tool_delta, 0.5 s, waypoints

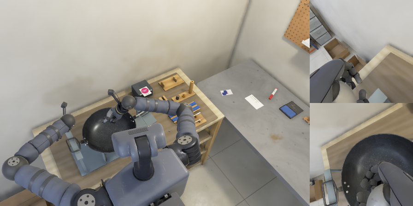R -267 1176 787, -69 49 -53, -8 67 73, 4, tips 17 33 106, 18 60 108, 6 43 74, -10 40 66, -21 39 60. L -490 1226 752, 7 95 31, 97 -14 19, 5, tips 18 -32 107, 18 -62 108, 7 -44 74, -10 -40 66, -21 -39 59. Base. Camera 1478, 1 78 62, 100 -2 0

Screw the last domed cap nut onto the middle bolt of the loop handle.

R500500500500500500501t500500500i500500500m500500500r500500499l500500499 L484560459516467496501t500499500i500500500m499500500r500500500l500500500
